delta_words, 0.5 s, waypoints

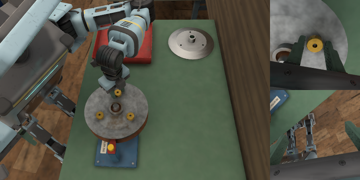R -329 527 143, 0 100 0, -49 0 -87, 110. L -112 731 472, 0 100 0, 73 0 68, 37. Base. Camera 882, -5 84 55, 100 6 0

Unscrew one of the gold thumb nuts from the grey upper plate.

R right 0 L away 1 cw 47 close 35 B500500500
